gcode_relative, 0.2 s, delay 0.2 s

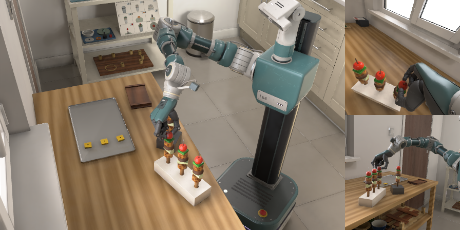R 580 -137 932, 6 34 -94, 98 -18 0, 12, tips 17 27 107, 18 65 107, 6 44 65, -10 42 59, -21 41 53. Base. Camera 1335 469 1820, -61 -48 -63, -63 78 2

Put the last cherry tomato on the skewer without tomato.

G91 G1 X0.1 Y-0.4 Z0.4 A0.0 B0.0 C0.0 S14.9
M100 (thumb) 0.0 -2.4 0.6
M100 (index) 0.0 1.1 0.1
